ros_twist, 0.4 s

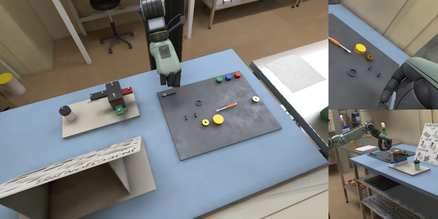R 500 163 85, 1 1 -100, 88 47 1, 0, tips 22 42 129, 25 66 131, 8 53 78, -13 50 69. Base. Camera 936 246 600, -51 -14 -85, -20 98 -4

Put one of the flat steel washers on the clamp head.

twist: {linear: {x: 0.000, y: 0.000, z: 0.059}, angular: {x: 0.00, y: 0.00, z: 0.00}}
gripper: {position: 0.000}
thumb: {thumb_x: 0.000, thumb_y: 0.000, thumb_z: 0.000}
index: {index_x: 0.000, index_y: 0.000, index_z: 0.000}
middle: {middle_x: 0.000, middle_y: 0.000, middle_z: 0.000}
ring: {ring_x: 0.000, ring_y: 0.000, ring_z: 0.000}
cmd_vel: {linear: {x: 0.000, y: 0.000}, angular: {z: 0.000}}
